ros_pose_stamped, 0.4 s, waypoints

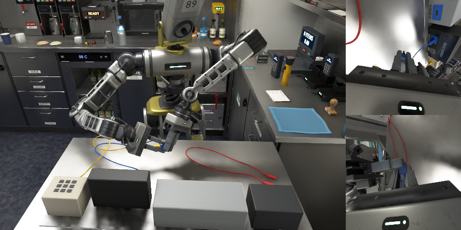R 435 -106 74, 1 88 -47, 37 -44 -82, 19. L 447 -88 79, 37 -44 -82, 53 -62 58, 12. Base. Camera 1204 -165 676, -85 11 -52, 13 99 -1
right_pose: {position: {x: 0.4347, y: -0.1063, z: 0.0739}, orientation: {x: -0.843, y: -0.161, z: -0.102, w: 0.503}}
right_gripper: {position: 0.0187}
left_pose: {position: {x: 0.4473, y: -0.0876, z: 0.0788}, orientation: {x: 0.896, y: 0.327, z: 0.101, w: 0.284}}
left_gripper: {position: 0.0117}
base: {forward: 0.0000, left: 0.0000, turn_left: 0.000}

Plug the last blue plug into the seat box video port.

right_pose: {position: {x: 0.4348, y: -0.1061, z: 0.0748}, orientation: {x: -0.842, y: -0.160, z: -0.101, w: 0.506}}
right_gripper: {position: 0.0000}
left_pose: {position: {x: 0.4475, y: -0.0879, z: 0.0780}, orientation: {x: 0.895, y: 0.326, z: 0.102, w: 0.285}}
left_gripper: {position: 0.0313}
base: {forward: 0.0001, left: 0.0000, turn_left: 0.000}
